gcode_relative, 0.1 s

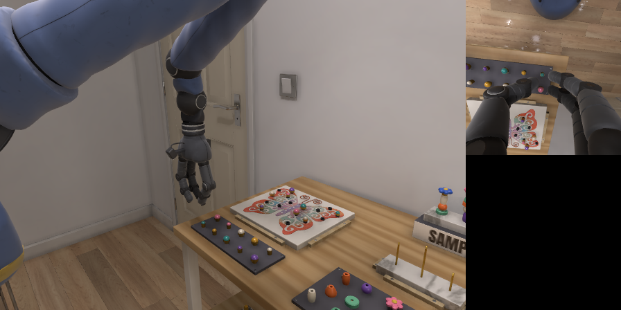R 555 -314 110, -1 1 -100, 38 92 0, 16, tips 0 -20 176, 15 18 178, -15 18 178. Camera -161 -796 512, 84 43 -32, 44 -89 -4

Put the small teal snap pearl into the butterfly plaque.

G91 G1 X0.9 Y-1.4 Z-12.4 A0.0 B0.0 C0.0 S16.5
